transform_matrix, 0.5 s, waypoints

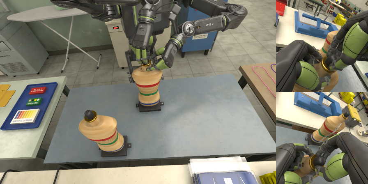R 425 -116 359, 1 -1 -100, 74 -67 2, 17, tips 13 29 124, 24 61 125, 6 61 124, -10 43 56, -22 42 51. L 424 -106 324, -17 -87 -45, -98 20 0, 20, tips 15 -24 124, 16 -73 125, 6 -45 63, -10 -43 56, -22 -42 51. Base. Camera 881 -232 738, -62 8 -78, 27 96 -11
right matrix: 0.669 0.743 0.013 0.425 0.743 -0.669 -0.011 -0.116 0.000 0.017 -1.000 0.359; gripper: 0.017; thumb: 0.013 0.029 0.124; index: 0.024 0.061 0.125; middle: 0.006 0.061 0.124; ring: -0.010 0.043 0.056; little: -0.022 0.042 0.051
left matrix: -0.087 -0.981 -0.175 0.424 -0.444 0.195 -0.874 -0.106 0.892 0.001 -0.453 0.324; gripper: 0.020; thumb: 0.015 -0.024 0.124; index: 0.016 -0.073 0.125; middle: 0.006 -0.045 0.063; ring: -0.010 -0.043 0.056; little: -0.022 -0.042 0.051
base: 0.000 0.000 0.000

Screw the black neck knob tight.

right matrix: 0.671 0.741 0.010 0.425 0.741 -0.671 -0.011 -0.115 -0.002 0.015 -1.000 0.360; gripper: 0.004; thumb: 0.013 0.028 0.124; index: 0.024 0.062 0.125; middle: 0.006 0.062 0.124; ring: -0.010 0.043 0.055; little: -0.021 0.042 0.051
left matrix: -0.083 -0.982 -0.171 0.425 -0.445 0.191 -0.875 -0.107 0.892 0.003 -0.452 0.323; gripper: 0.005; thumb: 0.020 -0.043 0.119; index: 0.018 -0.050 0.119; middle: 0.006 -0.045 0.062; ring: -0.011 -0.042 0.056; little: -0.022 -0.042 0.050
